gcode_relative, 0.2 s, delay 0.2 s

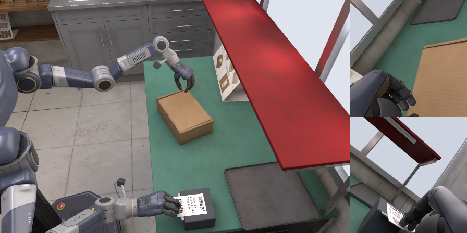R 515 -353 84, 73 -14 -66, 65 -12 75, 3, tips 15 35 124, 21 52 126, 4 53 124, -13 49 123, -27 49 109. L 718 170 144, 0 0 -100, -76 65 0, 12, tips 15 -33 124, 21 -61 125, 4 -60 125, -13 -61 122, -28 -63 109. Base. Camera 397 -779 982, 20 67 -72, 96 -29 -1

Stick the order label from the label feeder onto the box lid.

T1 G91 G1 X0.7 Y0.5 Z4.3 A0.0 B0.0 C0.0 S0.0
T1 M100 (thumb) 0.0 1.1 0.0
T1 M100 (index) -0.1 -0.9 -0.5
T2 G91 G1 X0.0 Y0.0 Z0.0 A0.0 B0.0 C0.0 S11.8
